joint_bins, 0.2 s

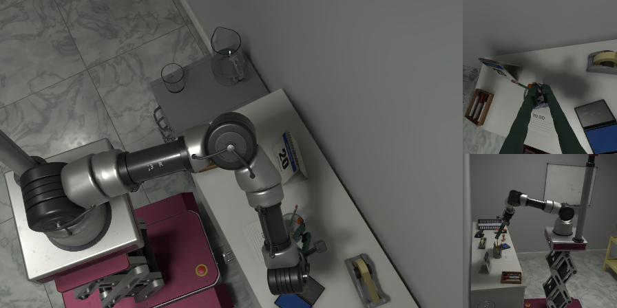R joints 2 76 -55 99 -77 -83 59, 565 -212 172, 41 42 -81, 38 -88 -27, 5. Torso joints 351. Camera 330 -436 1561, 9 35 -93, 94 -35 -4

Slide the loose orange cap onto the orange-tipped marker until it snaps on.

118 127 128 151 148 136 102 6 128
